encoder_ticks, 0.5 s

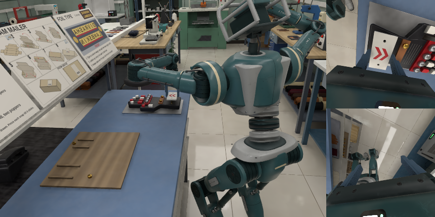R joints 149 66 -108 111 -53 115 -130, 312 -310 321, 0 0 -100, 0 -100 0, 110. L joints 96 40 -96 103 94 -87 -152, 455 158 72, 0 0 -100, 56 83 0, 53. Torso joints 316. Base. Camera -787 800 646, 82 -38 -43, -44 -90 -5
3747,2799,822,3316,1443,3357,570,110,3143,2504,951,3219,3118,1060,323,53,316,0,0,2048

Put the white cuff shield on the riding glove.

3746,2800,822,3315,1443,3357,569,110,3131,2511,946,3232,3096,1077,325,42,316,0,0,2048
